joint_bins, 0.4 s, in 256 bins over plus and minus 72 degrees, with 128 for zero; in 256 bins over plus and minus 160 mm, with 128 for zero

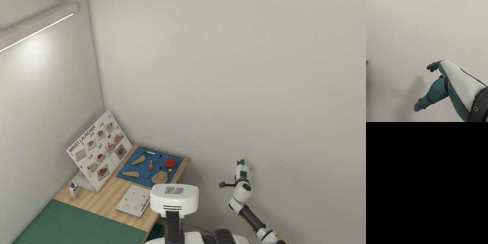R joints 0 57 116 -7 -48 71, 537 -462 175, 61 -20 -76, 68 -35 64, 96, tips 15 -12 123, 23 106 124, 6 106 125, -10 40 66, -21 39 61. Torso joints 275. Base. Camera -626 141 1450, 78 -20 -59, -24 -97 1

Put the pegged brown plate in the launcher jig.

129 128 128 128 128 127 255 128 128 128 128 128 128 128 128 128 128 128 128 128 128 128 128 131 103 141
